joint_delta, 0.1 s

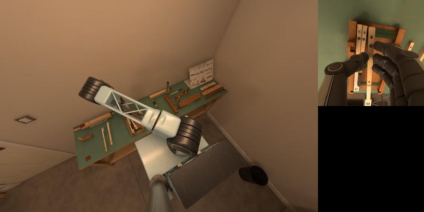R joints -39 78 -21 90 48 22 71, 663 234 107, 0 -8 -100, 11 -99 8, 7, tips 0 -17 176, 30 13 178, 0 13 178, -30 14 178. Torso joints 893. Base. Camera 0 172 1228, 45 -24 -86, -47 -88 0

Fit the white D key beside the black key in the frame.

R491516497491519500539493t500519491i500491496m500491496r500490496 B500500500
